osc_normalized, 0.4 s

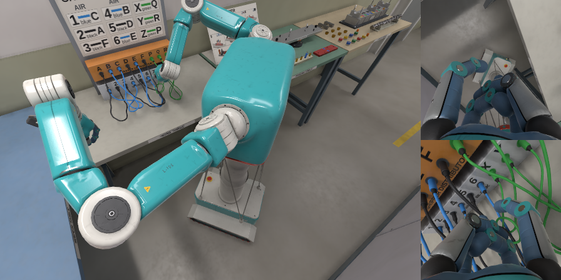R 500 -160 980, 64 -51 -57, -46 35 -82, 0, tips 0 18 95, 15 0 123, 0 -16 67, -15 0 123. L 406 399 1115, 19 -8 -98, 92 -33 21, 0, tips 0 -18 95, 15 0 123, 0 16 67, -15 0 123. Base. Camera -59 622 1597, 20 -59 -78, -94 -34 1

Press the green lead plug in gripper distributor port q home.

[-0.001, -0.149, 0.312, 0.211, 0.255, 0.002, 1.00, 0.000, 0.000, 0.000, 0.000, 0.000, 0.000, 0.000, 0.000, 0.000, 0.000, 0.000, 0.000, 0.000, 0.000, 0.000, 0.000, 0.000, 0.000, 1.00, 0.000, 0.000, 0.000, 0.000, 0.000, 0.000, 0.000, 0.000, 0.000, 0.000, 0.000, 0.000, 0.000, 0.000, 0.000]
